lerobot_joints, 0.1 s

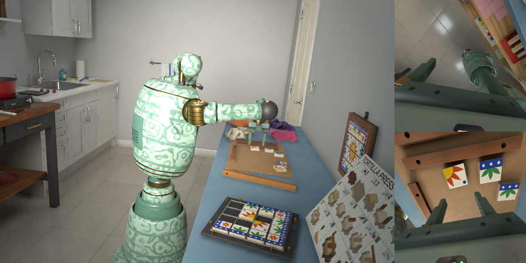R joints 111 34 -101 100 -115 101 -26, 514 -151 62, -1 -1 -100, 85 -52 0, 66. L joints 118 86 -80 138 161 -134 106, 320 340 166, 0 0 -100, 0 -100 0, 110. Torso joints 248. Base. Camera -559 -1510 569, 44 86 -26, 90 -44 7
{"right_j1.pos": 110.7, "right_j2.pos": 34.3, "right_j3.pos": -101.0, "right_j4.pos": 99.6, "right_j5.pos": -114.7, "right_j6.pos": 100.7, "right_j7.pos": -25.6, "right_grip.pos": 60, "left_j1.pos": 118.1, "left_j2.pos": 85.5, "left_j3.pos": -80.4, "left_j4.pos": 138.3, "left_j5.pos": 160.5, "left_j6.pos": -134.4, "left_j7.pos": 105.8, "left_grip.pos": 100, "t1.pos": 247.8, "forward.pos": 0.0, "left.pos": 0.0, "turn_left.pos": 0.0}

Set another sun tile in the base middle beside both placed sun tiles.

{"right_j1.pos": 109.5, "right_j2.pos": 28.9, "right_j3.pos": -100.8, "right_j4.pos": 93.8, "right_j5.pos": -114.6, "right_j6.pos": 99.8, "right_j7.pos": -26.6, "right_grip.pos": 60, "left_j1.pos": 118.1, "left_j2.pos": 85.6, "left_j3.pos": -80.4, "left_j4.pos": 138.3, "left_j5.pos": 160.5, "left_j6.pos": -134.3, "left_j7.pos": 105.7, "left_grip.pos": 100, "t1.pos": 247.9, "forward.pos": 0.1, "left.pos": 0.0, "turn_left.pos": 0.0}
